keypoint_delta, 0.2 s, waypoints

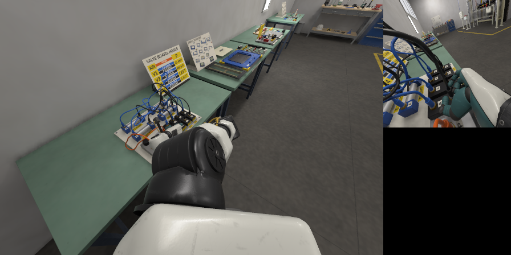R -117 609 543, -29 56 78, 94 0 35, 13, tips 17 28 107, 17 68 108, 6 44 76, -10 41 64, -21 39 58. Base. Head -85 49. Camera 680, 0 76 66, 100 0 0

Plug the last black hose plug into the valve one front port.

R503490496503499502495499499t500500500i500500500m500500500r500500501l500500502 B500500500
